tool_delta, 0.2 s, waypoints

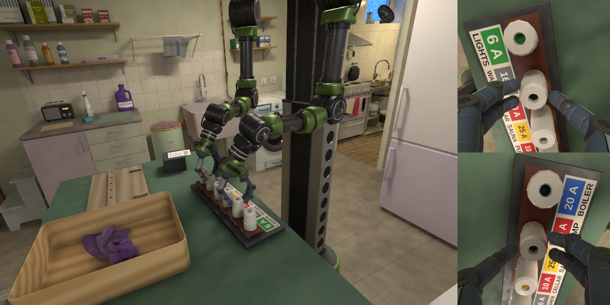R -104 429 830, 1 100 1, 70 -1 71, 37, tips 0 -29 146, 12 26 146, -12 26 146. L -3 429 652, 2 100 0, -98 2 -22, 36, tips 0 27 145, 12 -26 147, -12 -26 147. Base. Camera 529, -3 38 93, 100 7 0

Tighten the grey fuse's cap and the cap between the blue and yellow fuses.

R500499501501500492497i500496501m500496500 L499502501498500492495t500498501i500504501m500503501 B500500500
